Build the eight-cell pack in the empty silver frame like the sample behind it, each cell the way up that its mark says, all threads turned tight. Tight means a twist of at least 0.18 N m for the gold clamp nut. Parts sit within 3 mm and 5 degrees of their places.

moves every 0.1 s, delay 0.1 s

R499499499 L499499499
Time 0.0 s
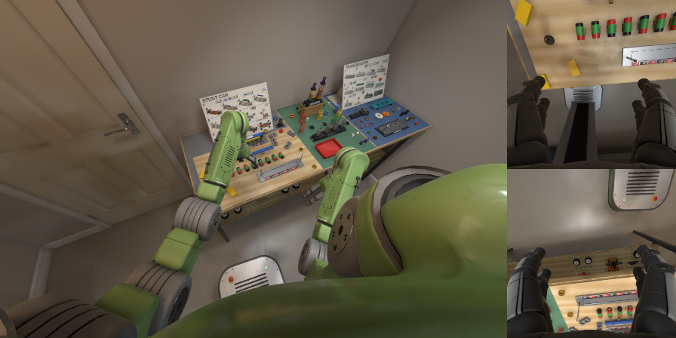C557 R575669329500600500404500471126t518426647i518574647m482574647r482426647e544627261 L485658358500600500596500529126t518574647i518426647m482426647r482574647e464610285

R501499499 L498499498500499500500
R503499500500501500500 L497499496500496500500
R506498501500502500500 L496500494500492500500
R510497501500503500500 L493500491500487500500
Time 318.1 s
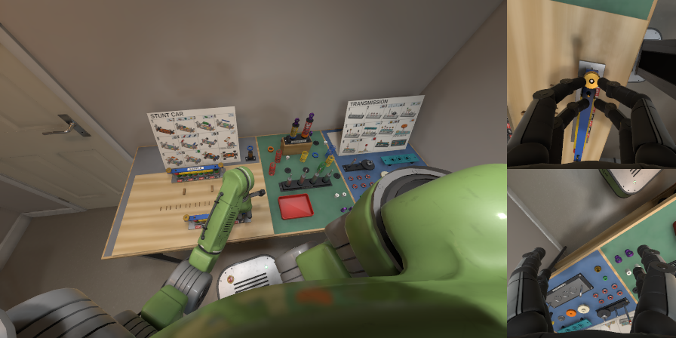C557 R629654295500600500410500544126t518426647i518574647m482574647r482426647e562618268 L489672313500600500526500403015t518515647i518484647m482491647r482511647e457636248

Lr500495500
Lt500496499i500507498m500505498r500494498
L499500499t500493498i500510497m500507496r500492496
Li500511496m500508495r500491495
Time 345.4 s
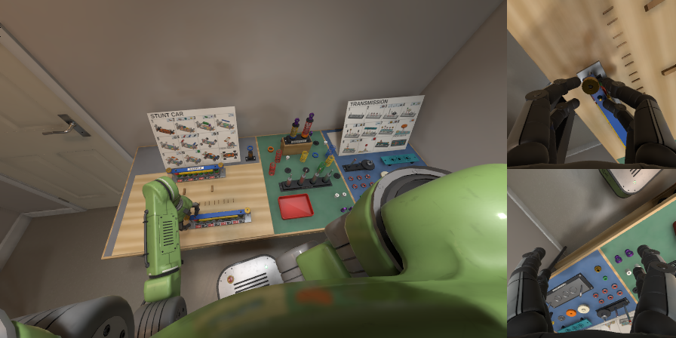C557 R629654295500600500410500544126t518426647i518574647m482574647r482426647e563619268 L433673306498600502541499591028t518522647i518477647m482474647r482526647e449622230

L499500500m500502500r500498500
Lm500502500r500498500
hold
L502496499500498500500
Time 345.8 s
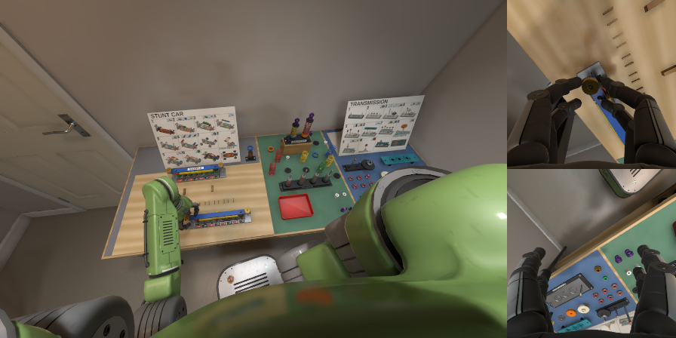C557 R629654295500600500410500544126t518426647i518574647m482574647r482426647e563619268 L432673306498600502541499591026t518521647i518479647m482477647r482523647e449622231

L505490500500493500500m500501500r500499500
L512488502500486500500
L520491504500477500500m500501500r500499500
L527494506500468499500
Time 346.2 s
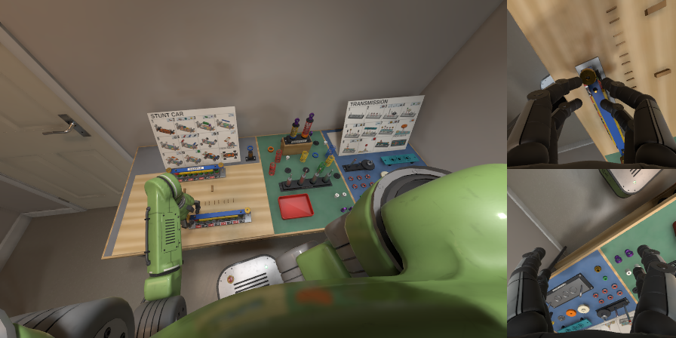C557 R629654295500600500410500544126t518426647i518574647m482574647r482426647e563619269 L437669307498600502526499596026t518521647i518479647m482478647r482522647e449622231

L534498507500460499500
L538499507499456499500
L539500507500454499500
L538500508500454499500
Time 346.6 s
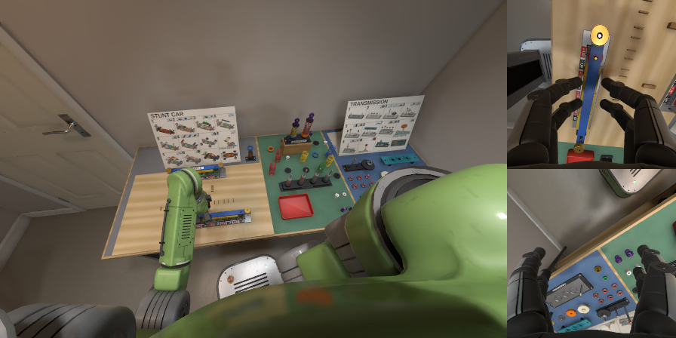C557 R629654295500600500410500544126t518426647i518574647m482574647r482426647e563619268 L452668311497600500466499594026t518521647i518479647m482479647r482521647e449625235

L538500508500454498500
L539500508501454498500e506504516
L539499507501454499500e508500515
L538499507500454499500e509501516
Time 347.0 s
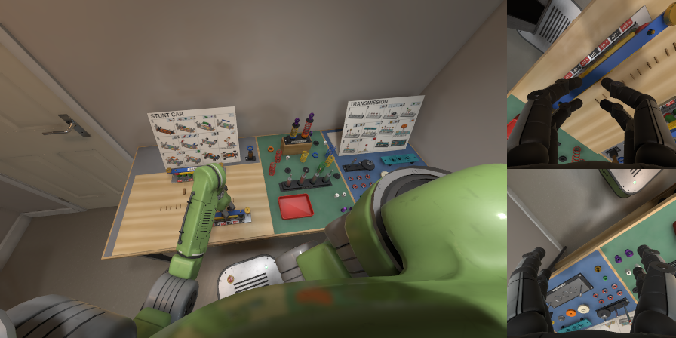C557 R629654295500600500410500544126t518426647i518574647m482574647r482426647e562619268 L470669314498600500413499550026t518521647i518479647m482479647r482521647e451628242

L538500507501454498500e511501517
L535500507501457499500
L530500506501463499500
L523502504501472499500
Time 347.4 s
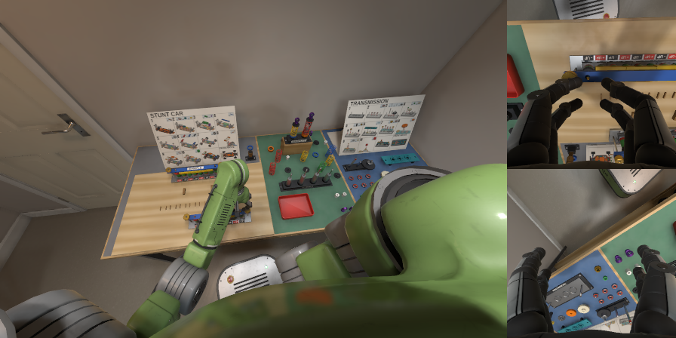C557 R629653295500600500410500544126t518426647i518574647m482574647r482426647e562618268 L486668318499600500401499486026t518521647i518479647m482479647r482521647e456628249

L514504502501482499500
L507505500500490499500
L502502499500496499500
hold
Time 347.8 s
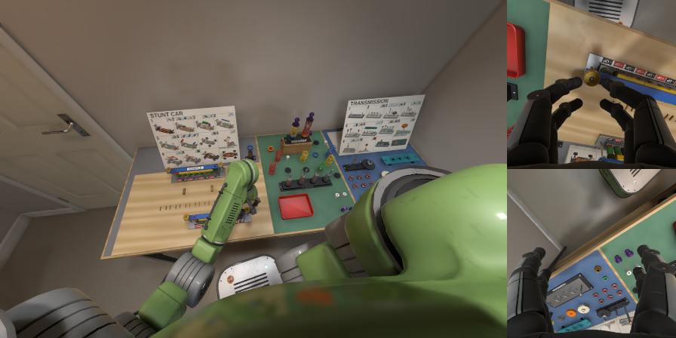C557 R629653295500600500410500544126t518426647i518574647m482574647r482426647e562618268 L492670319499600500407499462026t518521647i518479647m482479647r482521647e459630253

hold
hold
L499501499
L499503499
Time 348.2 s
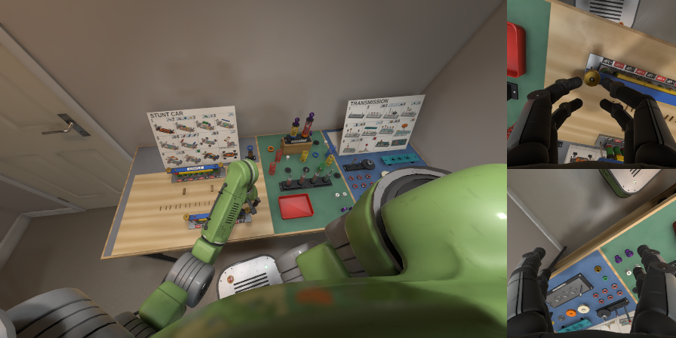C557 R629653295500600500410500544126t518426647i518574647m482574647r482426647e562618268 L492670319500600500407500462026t518521647i518479647m482479647r482521647e459630253

L499504499
L499505499
hold
hold
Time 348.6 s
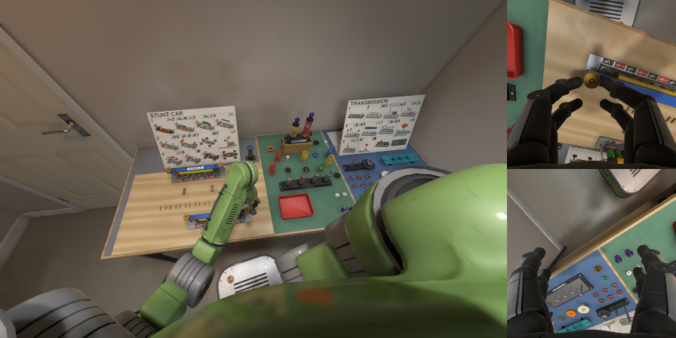C557 R629653295500600500410500544126t518426647i518574647m482574647r482426647e562618268 L492672319500600500407500462026t518521647i518479647m482479647r482521647e459631252

hold
Lt500494500i500505500m500505500r500495500
hold
Lt500494500i500505500m500505500r500495500
Lt500500499i500505500m500505500r500495500
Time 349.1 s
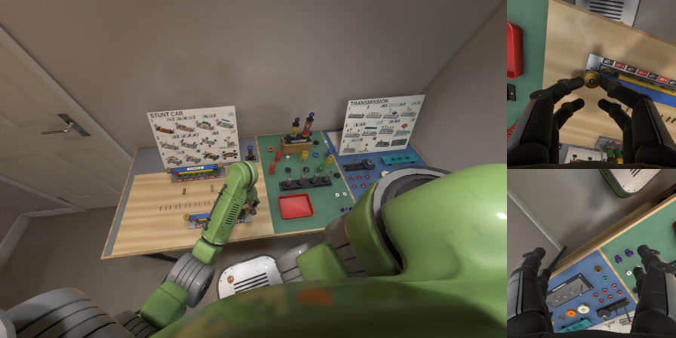C557 R629653295500600500410500544126t518426647i518574647m482574647r482426647e562618268 L492672319500600500407500462019t518517647i518482647m482483647r482518647e459631252

Lt500500499i500500499m500505500r500495500
Li500500499m500505500r500495500
Lm500506500r500495500
Lm500506500r500495500
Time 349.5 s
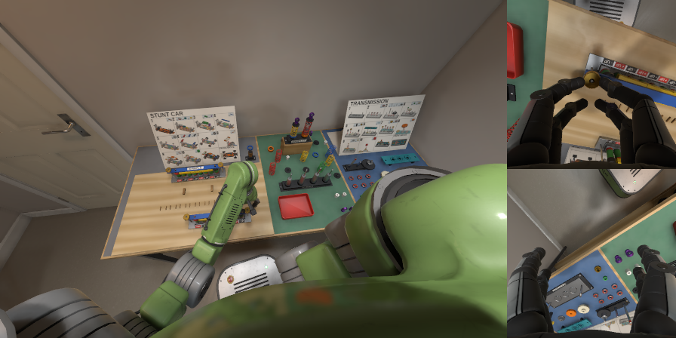C557 R629653295500600500410500544126t518426647i518574647m482574647r482426647e562618268 L492672319500600500407500462019t518518647i518483646m482488647r482512647e459631252

L499500499m500506500r500495500
Lm500506500r500495500
Lt500496498i500505498m500506497r500494497
Lt500494498i500508498m500508496r500492496
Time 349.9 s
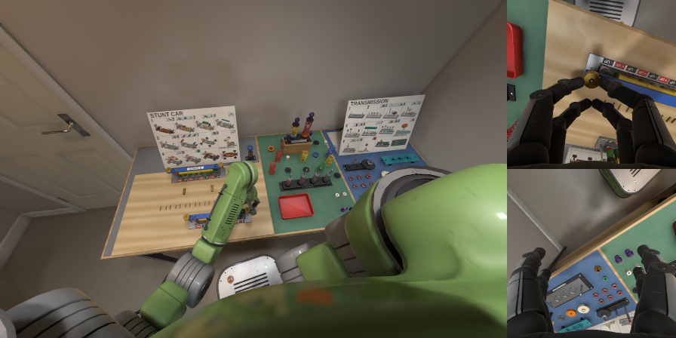C557 R629653295500600500410500544126t518426647i518574647m482574647r482426647e562618268 L492672319500600500407500462019t518518646i518482646m482494647r482508647e459631253

Lt500494498i500509498m500508496r500492496
hold
L499503498t500496499i500507498m500509496r500492496
L498508498t500496499i500508497m500510495r500490496
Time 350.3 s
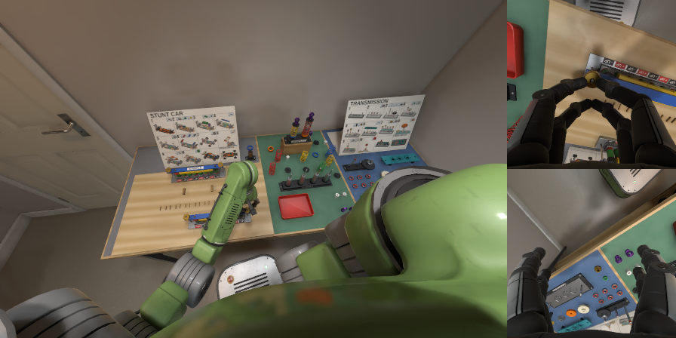C557 R629653295500600500410500544126t518426647i518574647m482574647r482426647e562618268 L492672319500600500407500462010t518513645i518486646m482495646r482507646e459631253

L498512497t500495499i500509497m500511495r500489495
L498516496t500494498i500510496m500512494r500488494
L498518496t500494498i500512495m500513493r500487493
Lt500493498i500513495m500515492r500485493
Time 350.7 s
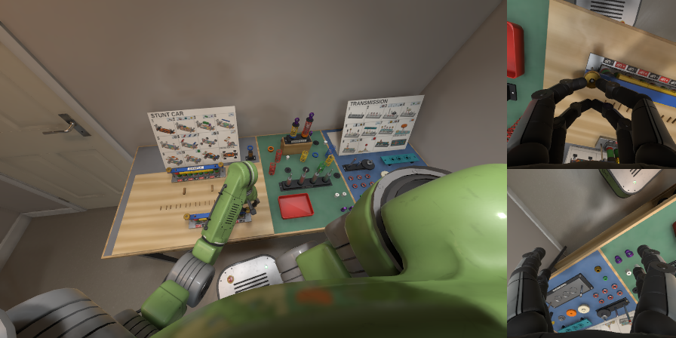C557 R629653296500600500410500544126t518426647i518574647m482574647r482426647e563619269 L492672320500600501407501462011t518513644i518486645m482495646r482506646e459632254

Lt500492498i500515495m500516492r500484492
L498517496t500491498i500516494m500517491
Lt500490498i500517494m500518490r500482491
L498517496500502501500t500489497i500519493m500519489r500481490
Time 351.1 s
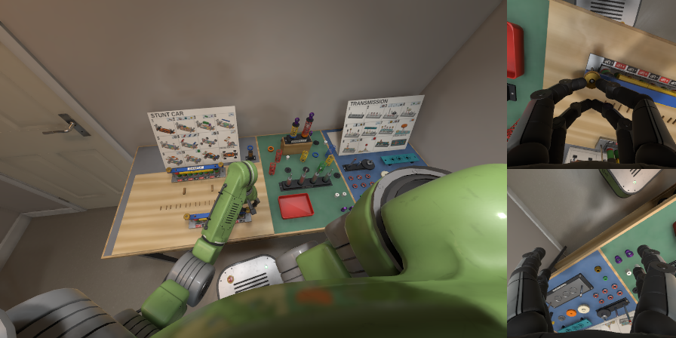C557 R629653296500600500410500544126t518426647i518574647m482574647r482426647e563619269 L492672320500600500407501462011t518513643i518485644m482495646r482506645e459632254

L499517496500507501500i500520493m500520489r500480489
L500517497500512501500t500488496i500521492m500521488r500479488
L500517496500513501500t500487496i500522491m500522487r500478487
L499517496501511501500t499486495i500523490m500524486r500477486
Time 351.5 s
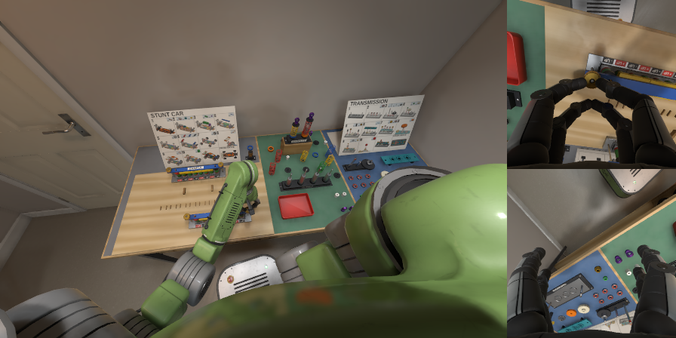C557 R629653296500600500410500544126t518426647i518574647m482574647r482426647e563618269 L493672320500600500404500473011t519513643i518486644m482495645r482506645e459631254

L499517497501508501500t499485495i500524489m500525485r500476486
L498517497500506501500t499484494i500525489m500526484r500475485
L498517497500505500500t499483494i500526488m500527483r500474484
L498517497501504500500t499483493i500527487m500528482r500473483
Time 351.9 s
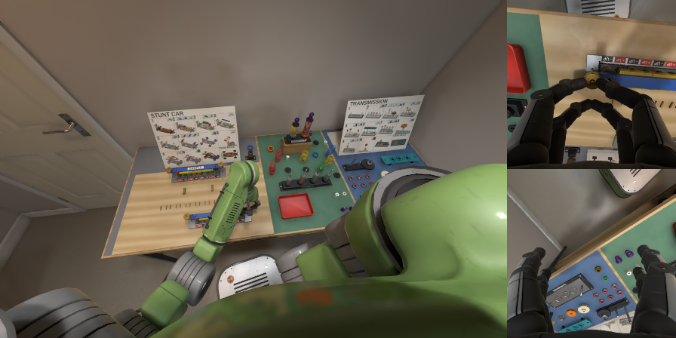C557 R629653296500600500410500544126t518426647i518574647m482574647r482426647e563618269 L493672320500600500401500484010t519513643i518486644m482496645r482505645e460631255

L498517497501505501500t499482492i500528486m500529481r500472482
L498517497500507501500t499481492i500529485m500530480r500471481
L499517497500510501500i500530484m500531479r500470480
L499517497501510500500t498480491i500531484r500469479
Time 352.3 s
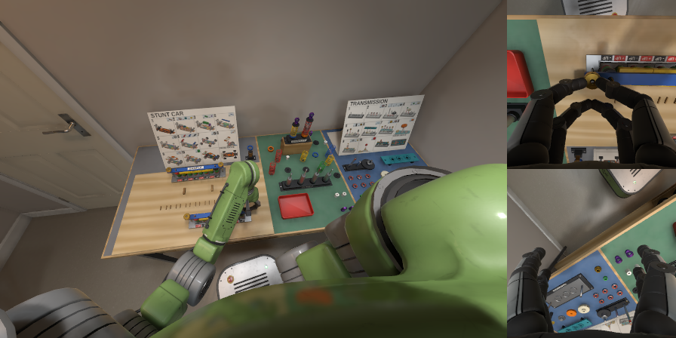C557 R629653296500600500410500544126t518426647i518574647m482574647r482426647e562618269 L493672320500600500400500491010t520513643i518486644m482496645r482505645e460631254

L498517497501508500500t498479491i500532483m500532478r500468479
L498517497500506500500
L498517497500506501500
L499501502500498500500
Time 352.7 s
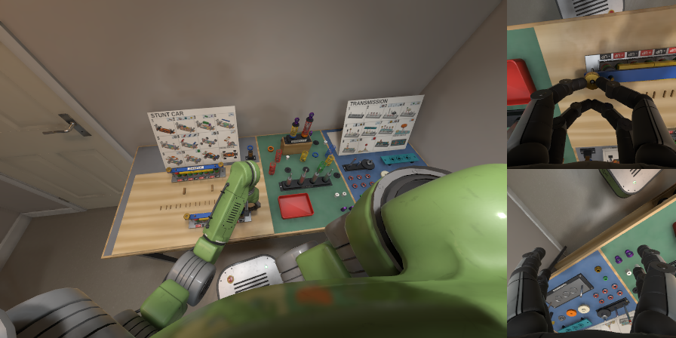C557 R629653296500600500410500544126t518426647i518574647m482574647r482426647e563618270 L494672320500600500400500501010t520513643i518486644m482496645r482505645e460630255

hold
hold
hold
hold
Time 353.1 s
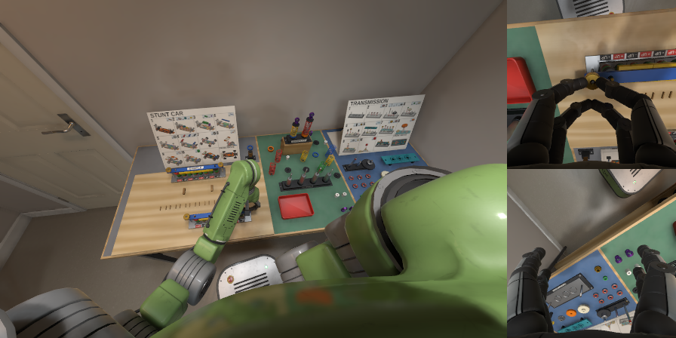C557 R629653295500600500410500544126t518426647i518574647m482574647r482426647e563618269 L494672319500600499400500498010t519513645i518487645m482496645r482505645e460630254

L499502501
L499500500500500500500
hold
hold
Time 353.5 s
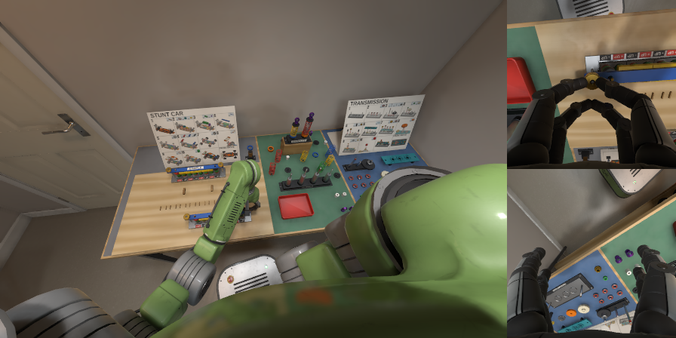C557 R629653295500600500410500544126t518426647i518574647m482574647r482426647e562618269 L494672319500600499400500498010t519513645i518487645m482496645r482505645e460630254

hold
L499500499500500500500
hold
Lm500531478r500469479
Lm500530478r500470479
Lt499479489
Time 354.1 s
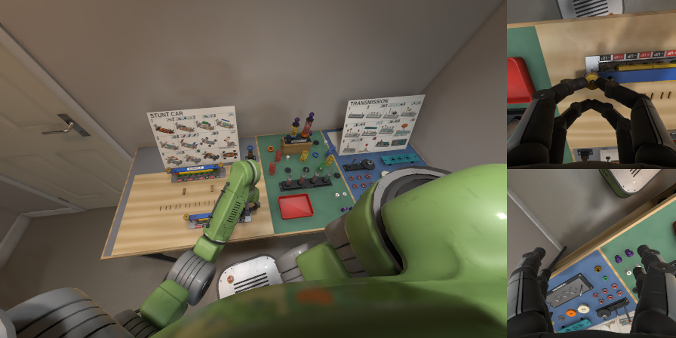C557 R629653295500600500410500544126t518426647i518574647m482574647r482426647e562618268 L494672319500600499400500498010t519513645i518486645m482496645r482505645e460630254

Lt499481490i500529484m500525481r500474482
L499501501501501499500t499491496i500516493m500508493r500491493
L499502501502502499500t499504500i500499499m500487500r500512500
Lt499508502i500493502m500479503r500521503
Lt499510502i500491501
Lt500510502i500491502m500488502r500512502
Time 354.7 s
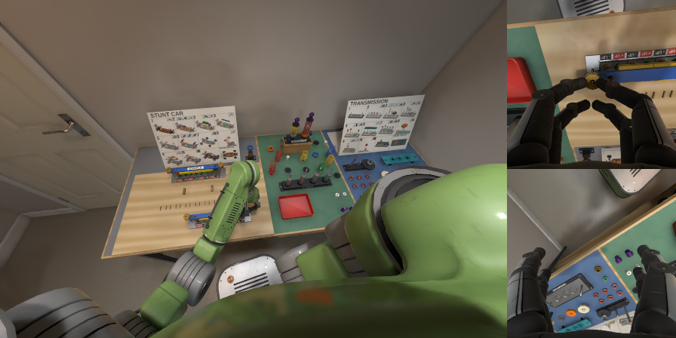C557 R629653295500600500410500544126t518426647i518574647m482574647r482426647e562618269 L494672320500600500400500499012t519514645i518486645m482487644r482513644e460630254

Lt500506501i500496500m500497500r500503500
Lt500500501i500499500
Lt500498500i500501500m500501500r500499500
Lm500502500r500499500
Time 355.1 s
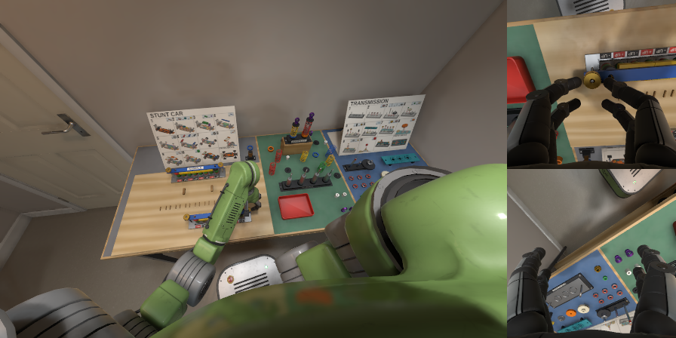C557 R629653295500600500410500544126t518426647i518574647m482574647r482426647e562618268 L494672319500600500400500499030t518524647i518478646m482476646r482524646e460630253

L501496501r500498500
L503491506t500499500
L505482510t500506500i500493500m500494500r500505500
L507470514501500500500t500512500i500488500m500488500r500512500
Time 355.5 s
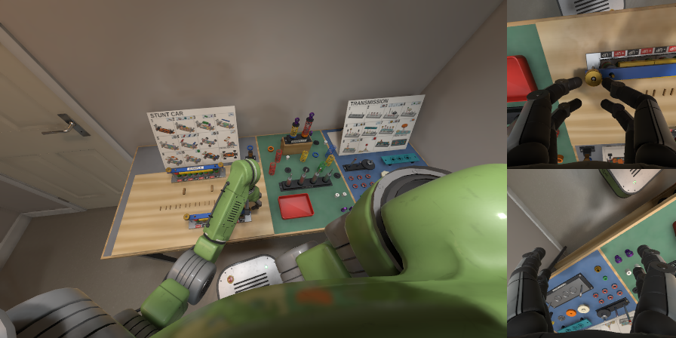C557 R629653295500600500410500544126t518426647i518574647m482574647r482426647e562618268 L494670321500600500400500499027t518522647i518479647m482478646r482523646e460629255

L506464511t500517500i500483500m500484500r500517500
L503462505t500518500i500482500m500482500r500518500
L501467500t500518500i500481500m500482500r500518500
L499477499t500518500i500481500m500481500r500518500
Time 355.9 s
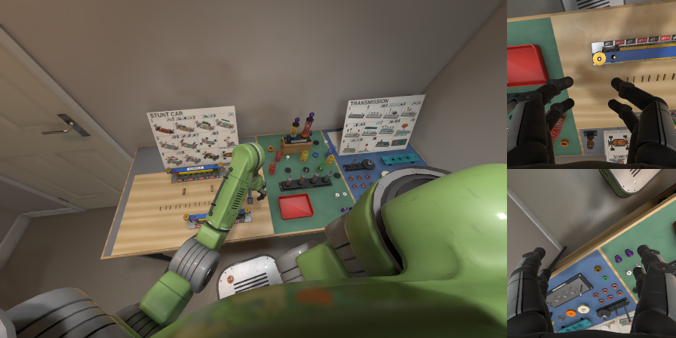C557 R629653295500600500410500544126t518426647i518574647m482574647r482426647e562618268 L497656325500600501400500499058t518538647i518463647m482463647r482537647e463620260

L499487499t500514500i500484500m500485500r500515500
Lm500490500r500510500
Le498488495
Le497489495
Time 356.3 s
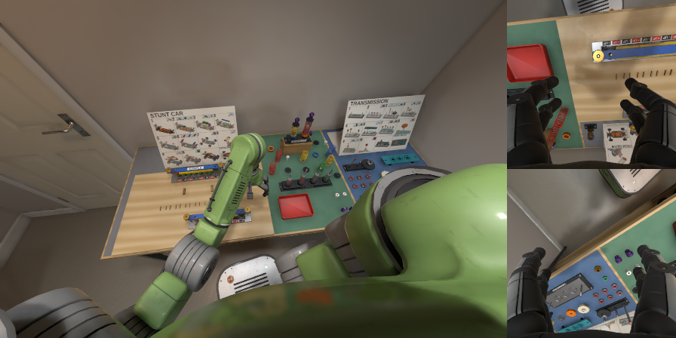C557 R629653295500600500410500544126t518426647i518574647m482574647r482426647e562618268 L497649326500600501400500499096t518556647i518444647m482444647r482556647e464615261

Le497489495
hold
hold
hold
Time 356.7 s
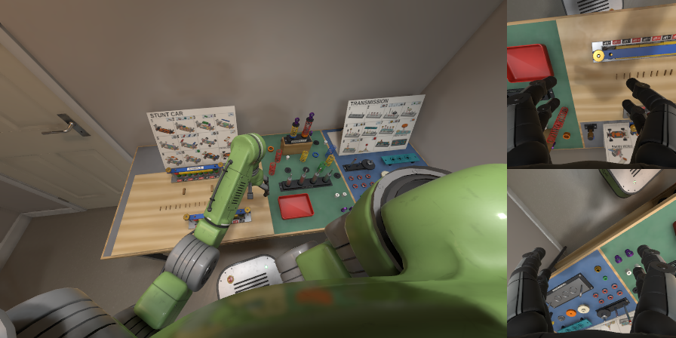C557 R629653295500600500410500544126t518426647i518574647m482574647r482426647e562618268 L497649326500600501400500499099t518557647i518442647m482442647r482558647e464615261

hold
hold
hold
hold
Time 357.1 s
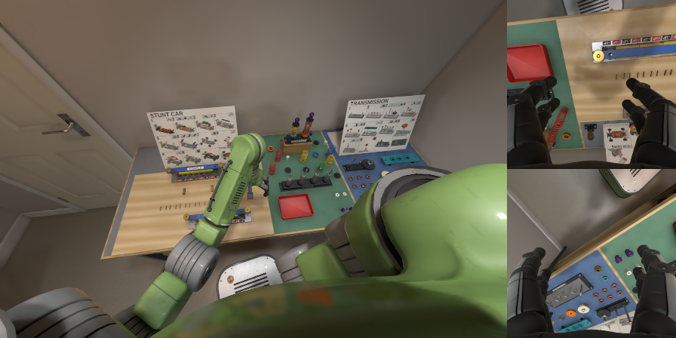C557 R629653295500600500410500544126t518426647i518574647m482574647r482426647e562618268 L497650326500600501400500499099t518557647i518442647m482442647r482558647e464615261

done
